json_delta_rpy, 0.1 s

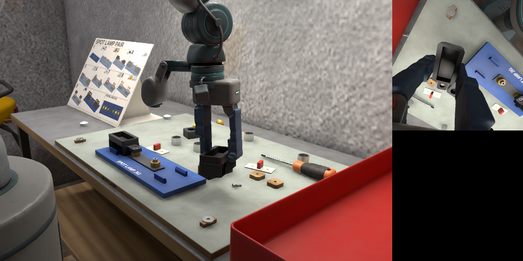R 427 -189 96, -2 -7 -100, -34 94 -6, 45. Base. Camera -63 -675 362, 65 70 -30, 73 -68 0

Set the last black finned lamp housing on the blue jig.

{"arm": {"position": {"x": -6.5, "y": 10.1, "z": 1.7}, "rotation": {"roll": -0.6, "pitch": 0.9, "yaw": 7.8}, "grip": 0.40}}
